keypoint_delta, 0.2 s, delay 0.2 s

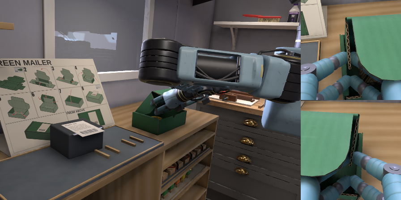R 162 238 1051, -70 57 43, 52 0 85, 0, tips 19 -5 131, 19 8 131, -19 4 130, -19 -6 130. L 44 237 904, -59 57 58, 70 0 72, 0, tips 19 4 130, 19 -10 130, -19 -6 130, -19 5 130. Base. Camera 1226, 2 22 97, 100 -8 0

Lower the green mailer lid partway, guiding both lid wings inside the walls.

R503506499496499495500499503t499516491i500475486m500477486r500522487 L501506497502499502502500502t500496498i500507497m500506497r500494497 B500500500
